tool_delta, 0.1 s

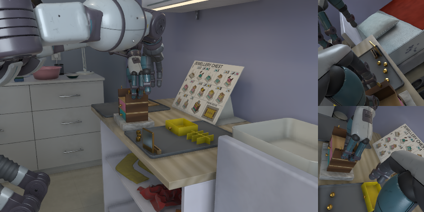R -25 168 1034, 1 100 5, 21 -5 98, 103, tips 22 -3 153, 33 120 157, 9 122 154. L -102 236 1212, 0 100 -5, -38 5 92, 11, tips 21 -40 153, 34 -71 155, 9 -72 154. Base. Camera 388, 0 23 97, 100 0 0

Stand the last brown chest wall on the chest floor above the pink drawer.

R499502502500500502484t500511500i501496499m500490500 L500500497500500500501t500500500i500499500m500500500 B500500500
